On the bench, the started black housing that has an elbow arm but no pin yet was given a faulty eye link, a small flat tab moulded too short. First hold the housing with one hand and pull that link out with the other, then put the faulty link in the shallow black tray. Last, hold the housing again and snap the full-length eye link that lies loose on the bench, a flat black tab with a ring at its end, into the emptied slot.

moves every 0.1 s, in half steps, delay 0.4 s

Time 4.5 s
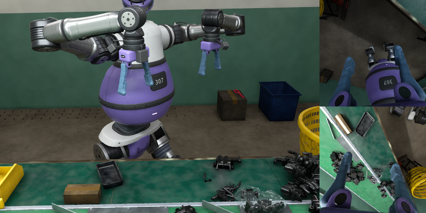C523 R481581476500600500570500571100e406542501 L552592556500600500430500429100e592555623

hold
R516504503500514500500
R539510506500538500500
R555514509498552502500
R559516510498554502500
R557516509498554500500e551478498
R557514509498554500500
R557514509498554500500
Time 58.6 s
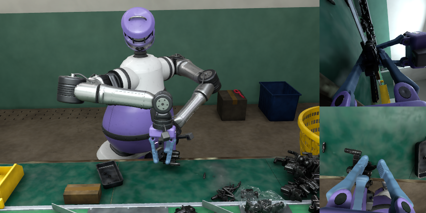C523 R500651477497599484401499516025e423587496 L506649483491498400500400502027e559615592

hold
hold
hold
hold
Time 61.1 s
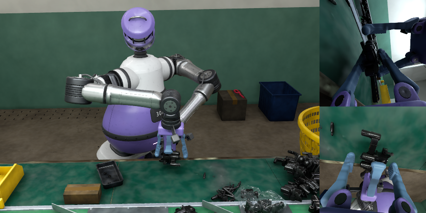C523 R509650487500600507401499512088e430588495 L506650483491499400500400501027e558615592

hold
hold
hold
L500500500500500500524
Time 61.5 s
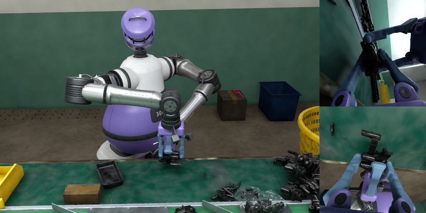C523 R509650487500600507401499512059e430588495 L506650483491499400500400501027e558615592

hold
hold
hold
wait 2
L501500516
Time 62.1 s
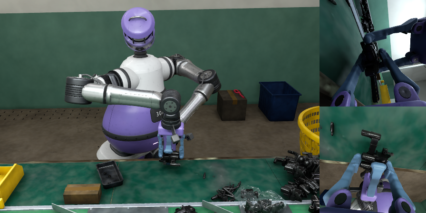C523 R509650487500600507401499512058e430588495 L506650483492499400500400501042e558615592

L504500547
L507500570
L508498576
L507492580
L508486586
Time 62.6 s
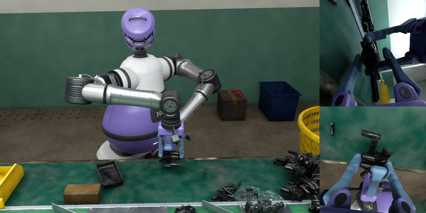C523 R509650487500600507401499512058e430588495 L506650485492499400500400501052e559615592

R512500502500488500500 L508482588
R536500502500466500500 L508482590
R554500503500452500500 L507486570
R560500506500450500500 L503492531
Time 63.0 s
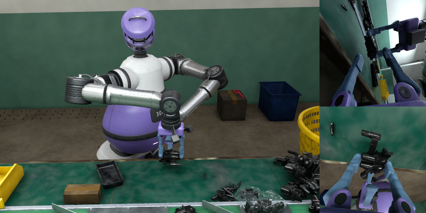C523 R509650487500600507401499512058e430588495 L507649501491499400500400501052e569611598

R558502505500450498500 L499498506
R556502503500450498500 L500500500
R558500503500448500500
R558500505498448500500
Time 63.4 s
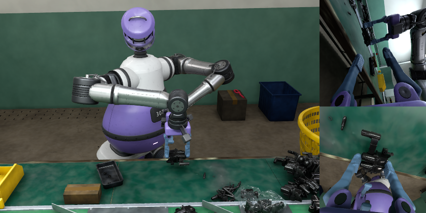C523 R516650487498600507400499490058e437589495 L509646520491499400500400501052e577607604

R558500505498450498500
R558500503500450498500
R558502505500448500500
R558502505500448500500
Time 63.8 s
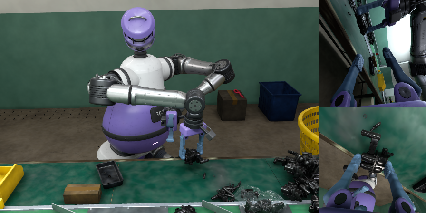C523 R529651488496600507412499453058e452590497 L509645521492499400500400501052e577606604

R558502503500450500500
R556502503498450498500
R552506504498452498500
R544514503498460500500
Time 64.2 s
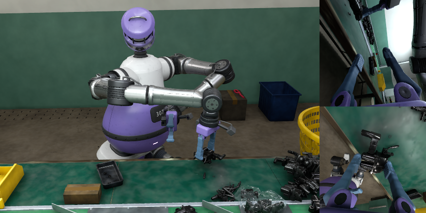C523 R542651490494600505437500422058e466593502 L509645520492499400500400501052e577606604

R530528503500472500500
R514540500
R504540499
R502528500
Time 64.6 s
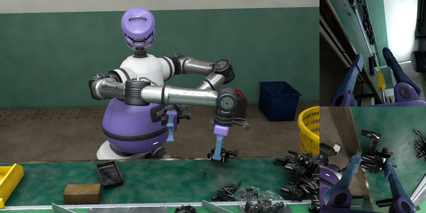C523 R554652491493600503471500404058e481597509 L509645520492499400500400501052e577607604

R500516500
hold
R498504498498500500526
hold
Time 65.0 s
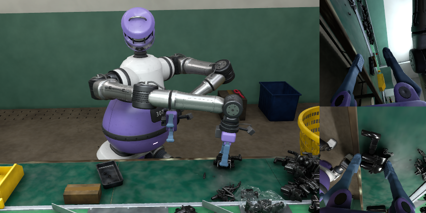C523 R558659491492600502483500401058e486602512 L509645520492499400500400501052e577607604

R498504498500500500500
hold
hold
hold
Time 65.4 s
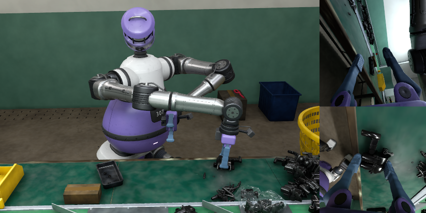C523 R558661491492600501483500401058e485602512 L509645521492499400500400501052e577606604

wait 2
R502474500
R502448500
R500438502
R495440503
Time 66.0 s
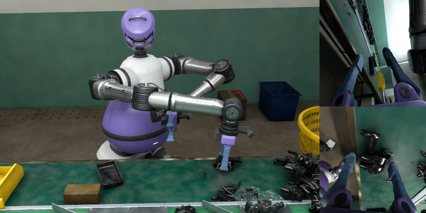C523 R558661491492600501483500401084e485603512 L509645520492499400500400501052e577606604

R482436513e477456492
R466428523e457446481
R455424529e445446477
R452430531
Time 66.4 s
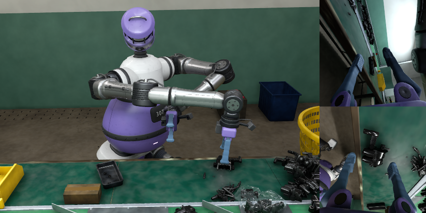C523 R558652491493600501483500401084e486598513 L509645521491499400500400501052e577606604

R469456519
hold
hold
hold
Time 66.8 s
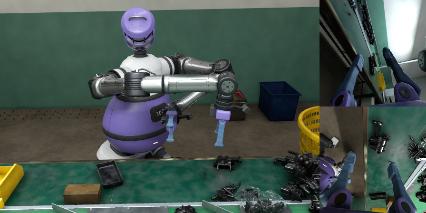C523 R552637495493600501483500401084e477588510 L509645521491499400500400501052e577606604

R500500502
hold
hold
hold
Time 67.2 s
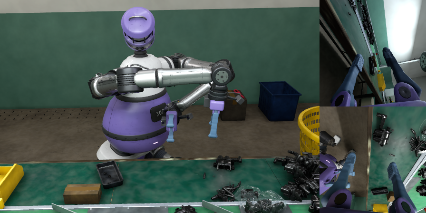C523 R548631498493600501483500401084e473584508 L509645520492499400500400501052e577606604

hold
hold
hold
hold
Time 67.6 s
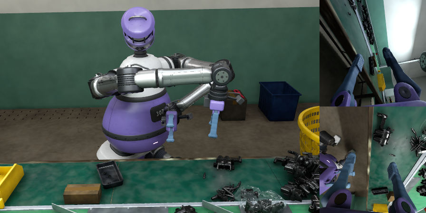C523 R548631498492600501483500401084e473584508 L509645520492499400500400501052e577606604

hold
hold
hold
hold
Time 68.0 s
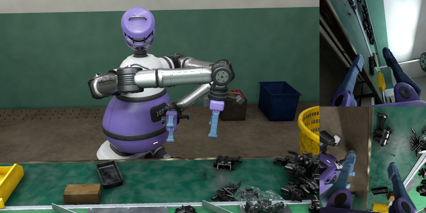C523 R548631498492600501483500401084e473584508 L509645520492499400500400501052e577606604

hold
hold
hold
hold
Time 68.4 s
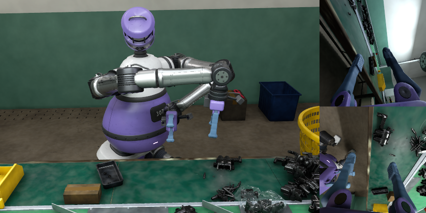C523 R548631498492600501483500401084e473584508 L509645520492499400500400501052e577606604

done
